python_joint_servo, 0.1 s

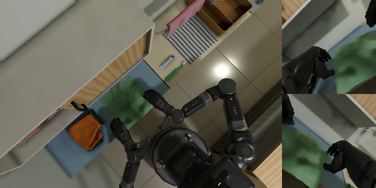R joints 79 40 -88 121 3 -73 85, 559 -80 63, 52 8 -85, 84 13 53, 38, tips 15 20 124, 21 73 125, 4 73 125, -13 74 122, -28 76 109. L joints 41 37 -42 123 2 -67 50, 562 142 60, 53 -7 -85, -84 11 -53, 38, tips 15 -20 125, 21 -73 126, 4 -74 126, -13 -74 121, -27 -76 109. Torso joints 186. Base. Camera 507 26 1179, 9 -8 -99, -67 -74 0
right.servo_j([1.382, 0.698, -1.536, 2.111, 0.052, -1.277, 1.480])
right.gripper.move(0.038)
right.move_thumb(0.015, 0.020, 0.124)
right.move_index(0.021, 0.073, 0.125)
right.move_middle(0.004, 0.073, 0.125)
right.move_ring(-0.013, 0.074, 0.122)
right.move_little(-0.028, 0.076, 0.109)
left.servo_j([0.716, 0.654, -0.730, 2.146, 0.035, -1.164, 0.875])
left.gripper.move(0.038)
left.move_thumb(0.015, -0.020, 0.125)
left.move_index(0.021, -0.073, 0.126)
left.move_middle(0.004, -0.074, 0.126)
left.move_ring(-0.013, -0.074, 0.121)
left.move_little(-0.027, -0.076, 0.109)
torso.move(0.186)
base.move(0.000, 0.000, 0.000)

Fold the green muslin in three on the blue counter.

right.servo_j([1.332, 0.717, -1.570, 2.216, -0.070, -1.358, 1.527])
right.gripper.move(0.040)
right.move_thumb(0.015, 0.019, 0.124)
right.move_index(0.021, 0.074, 0.125)
right.move_middle(0.004, 0.075, 0.125)
right.move_little(-0.028, 0.078, 0.109)
left.servo_j([0.613, 0.690, -0.728, 2.254, -0.070, -1.164, 0.929])
left.gripper.move(0.040)
left.move_thumb(0.015, -0.018, 0.125)
left.move_index(0.021, -0.074, 0.126)
